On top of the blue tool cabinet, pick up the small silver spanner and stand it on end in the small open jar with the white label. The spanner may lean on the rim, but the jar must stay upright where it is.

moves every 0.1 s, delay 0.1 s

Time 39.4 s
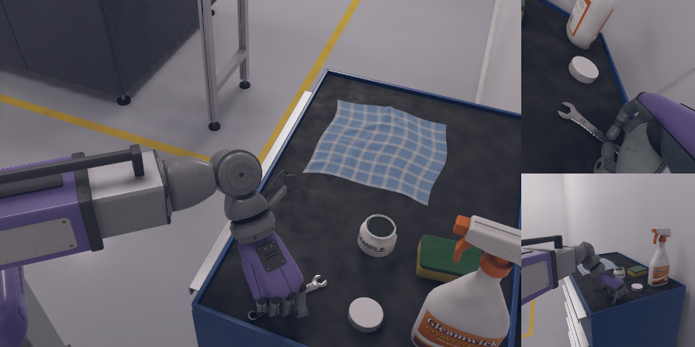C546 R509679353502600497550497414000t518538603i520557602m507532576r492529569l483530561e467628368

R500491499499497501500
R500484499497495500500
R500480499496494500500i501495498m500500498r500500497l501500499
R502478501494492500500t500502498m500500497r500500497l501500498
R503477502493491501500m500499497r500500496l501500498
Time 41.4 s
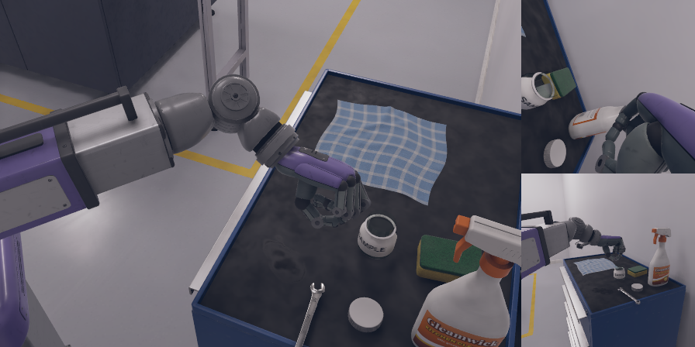C546 R530642361523579443596471498000t518541602i520552602m507532570r493528564l483531557e468610377

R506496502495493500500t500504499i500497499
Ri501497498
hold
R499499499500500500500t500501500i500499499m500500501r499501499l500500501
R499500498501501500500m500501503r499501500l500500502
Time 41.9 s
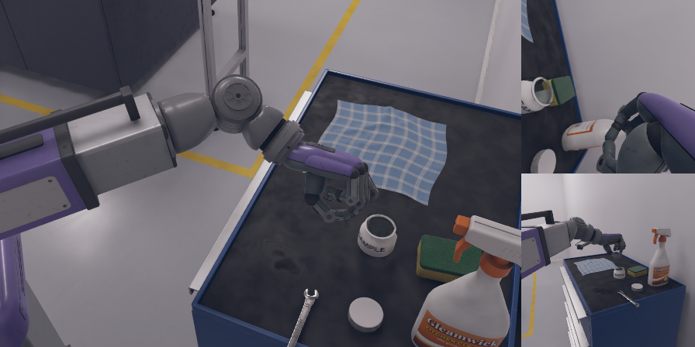C546 R532641362526576441596472506000t517541603i520552602m507532570r492529564l483531557e468610377

R497501495503502501500t500496502i499504501m500501507r499501505l500500506
R493504491505503501500t499491501i498510503m500503512l500501510
R490507486508504502500t500489501i498513503m500501508r499502510l500501508
R487511482510506503500m499503510
R485516478512507504500t501495501m500501505r500501507
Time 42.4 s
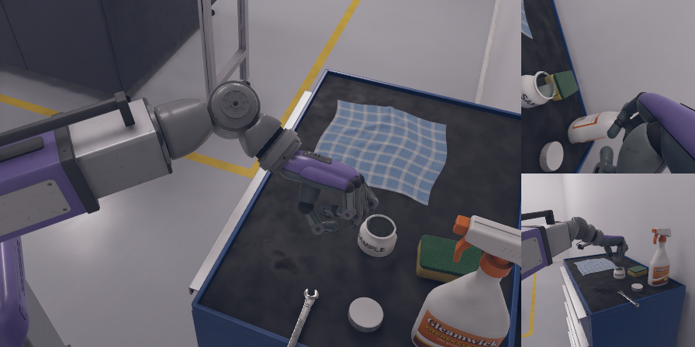C546 R528644358521583448597474497004t517531605i518565605m507534582r491531574l482532566e467610372

R483521476514508504500t501498500m500501504r500501503l500501502
R483524476515508504500t500499499m500501502r500500502l500501505
R483526477515509504500
R484528478515509504500l500500503
R485529479515509504500
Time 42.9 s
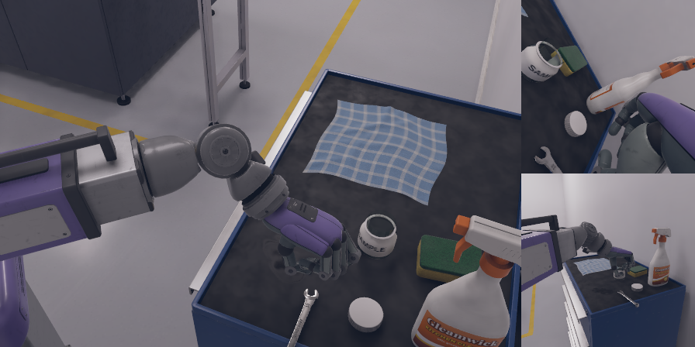C546 R519659346508595471596485476007t517529604i518566605m506536586r491531579l482532570e463615359

R486531480515508504500
R488530483514508504500
R491526487512507504500
R494519491509505503500
R496510495
